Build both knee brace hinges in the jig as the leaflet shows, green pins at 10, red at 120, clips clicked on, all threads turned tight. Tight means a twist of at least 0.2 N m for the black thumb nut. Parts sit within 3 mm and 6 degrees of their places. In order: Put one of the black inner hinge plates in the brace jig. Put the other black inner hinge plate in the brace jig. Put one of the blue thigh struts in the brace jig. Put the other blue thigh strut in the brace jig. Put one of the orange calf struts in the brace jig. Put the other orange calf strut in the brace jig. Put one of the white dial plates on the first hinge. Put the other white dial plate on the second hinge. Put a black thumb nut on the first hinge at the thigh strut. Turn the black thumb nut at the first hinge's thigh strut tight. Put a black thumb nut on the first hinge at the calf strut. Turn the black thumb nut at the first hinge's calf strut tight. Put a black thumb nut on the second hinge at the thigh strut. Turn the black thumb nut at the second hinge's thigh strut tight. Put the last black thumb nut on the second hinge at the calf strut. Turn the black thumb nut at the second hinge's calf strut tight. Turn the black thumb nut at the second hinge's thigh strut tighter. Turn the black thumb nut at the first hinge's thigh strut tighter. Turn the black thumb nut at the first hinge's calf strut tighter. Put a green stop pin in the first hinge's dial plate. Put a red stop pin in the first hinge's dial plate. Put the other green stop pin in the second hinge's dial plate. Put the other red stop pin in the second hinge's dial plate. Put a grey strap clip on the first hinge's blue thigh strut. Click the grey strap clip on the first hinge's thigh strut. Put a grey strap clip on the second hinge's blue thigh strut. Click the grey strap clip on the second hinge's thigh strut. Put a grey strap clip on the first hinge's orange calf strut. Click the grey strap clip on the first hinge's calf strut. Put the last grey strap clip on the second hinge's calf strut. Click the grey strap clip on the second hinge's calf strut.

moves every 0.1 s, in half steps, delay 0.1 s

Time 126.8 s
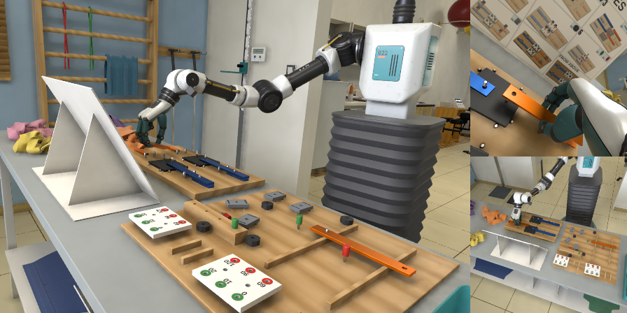C514 R438561522501600500424500435019t514530624i523564625m506564625r490543556l478542551e531520565

hold
hold
hold
R508498499505502507500
R509502496508502513500
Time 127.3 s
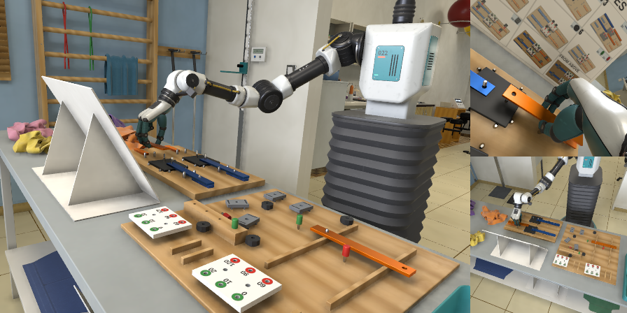C514 R438561522500600500424500435019t514530624i523564625m506564625r490543556l478542551e531520565

R509506496
R506508499
R504510501
R504512501
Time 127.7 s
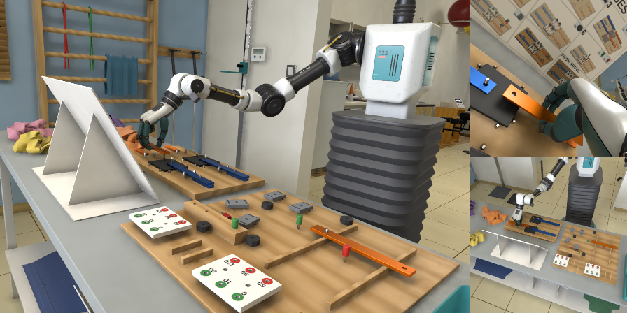C514 R439563522495600504423498436019t514530624i523564625m506564625r490543556l478542551e533523565

R502512502
R502514500
R504514499
R504514499
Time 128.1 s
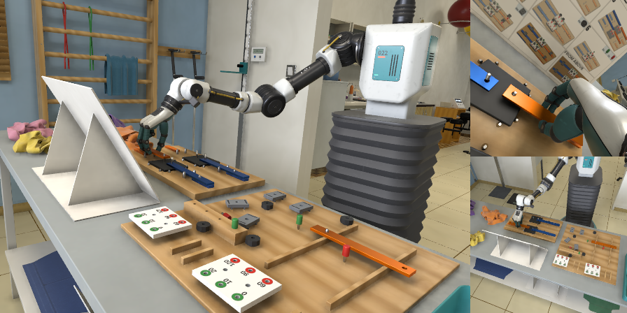C514 R439567522495600503423498436019t514530624i523564625m506564625r490543556l478542551e534524565

R504512501
R502506500
Rt501519494i499492498m500489495
hold
